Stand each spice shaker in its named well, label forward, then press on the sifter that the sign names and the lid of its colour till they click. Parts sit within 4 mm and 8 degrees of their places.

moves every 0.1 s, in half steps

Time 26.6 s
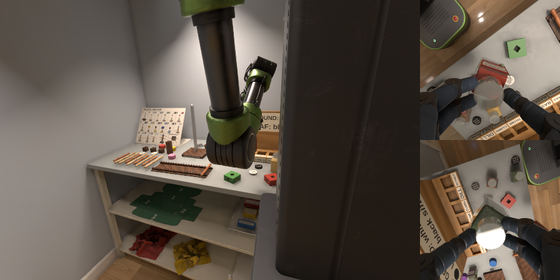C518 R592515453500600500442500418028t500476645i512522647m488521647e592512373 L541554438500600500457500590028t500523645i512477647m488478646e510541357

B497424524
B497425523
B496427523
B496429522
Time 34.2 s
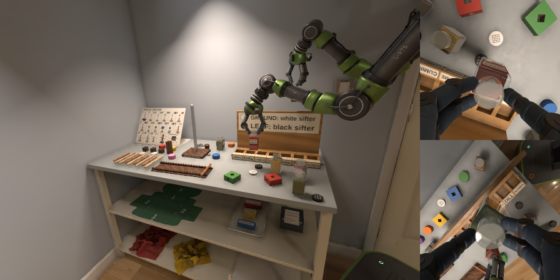C518 R611515505500600500542500409028t500476645i512521646m488521647e684511467 L552569482501600499401501511028t500523645i512478646m488478646e627532418

hold
hold
R504498500 L503500501501500502500
hold
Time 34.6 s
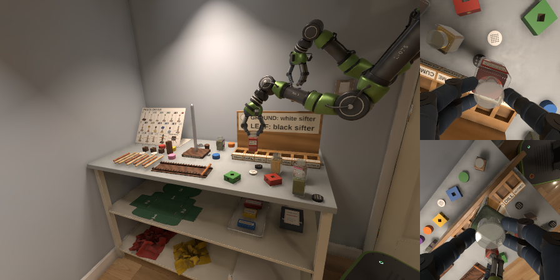C518 R611515505500600500542500409028t500476645i512521646m488521647e684511467 L551571482500600500401500510028t500523645i512478646m488478646e627532418

hold
hold
B503499498
B513497492
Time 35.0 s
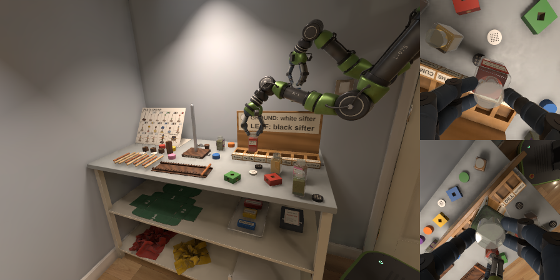C518 R611515506500600500541500409028t500476645i512521646m488521647e684511467 L551571483500600500401500511028t500523645i512478646m488478646e627532419

B525495484
B534493479
B536493477
L501500506 B532493480
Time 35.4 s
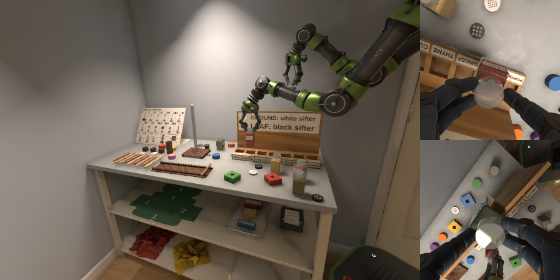C518 R613515523500600500537500407028t500476645i512521646m488521647e683511480 L552571503500600500401500516028t500523645i512478646m488478646e624532435

B521496487
hold
hold
hold
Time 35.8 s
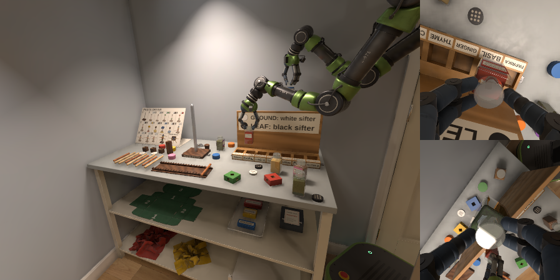C518 R614515529500600500535500406028t500476645i512521646m488521647e683512485 L552571511500600500402500518028t500523645i512478646m488478646e623532441

hold
hold
hold
hold
